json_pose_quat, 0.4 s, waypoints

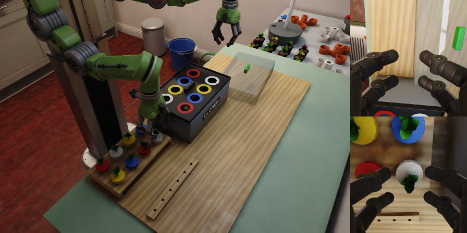R 508 -201 107, 0 0 -100, 0 100 0, 40, tips 18 -28 146, 18 28 146, -18 28 147, -18 -28 147. L 502 311 199, 0 0 -100, 100 8 0, 25, tips 19 20 146, 18 -20 146, -18 -21 146, -18 21 146. Base. Camera 934 -642 774, -43 56 -71, 82 58 -3
{"right": {"position": [0.508, -0.201, 0.107], "rotation": [0.002, 0.000, -1.000, 0.001], "gripper": 0.040, "thumb": [0.018, -0.028, 0.146], "index": [0.018, 0.028, 0.146], "middle": [-0.018, 0.028, 0.147], "ring": [-0.018, -0.028, 0.147]}, "left": {"position": [0.502, 0.311, 0.199], "rotation": [0.001, -0.677, -0.736, 0.001], "gripper": 0.025, "thumb": [0.019, 0.020, 0.146], "index": [0.018, -0.020, 0.146], "middle": [-0.018, -0.021, 0.146], "ring": [-0.018, 0.021, 0.146]}, "base": [0.000, 0.000, 0.000]}

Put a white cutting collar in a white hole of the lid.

{"right": {"position": [0.508, -0.199, 0.071], "rotation": [0.001, 0.000, -1.000, 0.001], "thumb": [0.018, -0.029, 0.146], "index": [0.018, 0.029, 0.146]}, "left": {"position": [0.502, 0.312, 0.199], "index": [0.018, -0.021, 0.146]}}
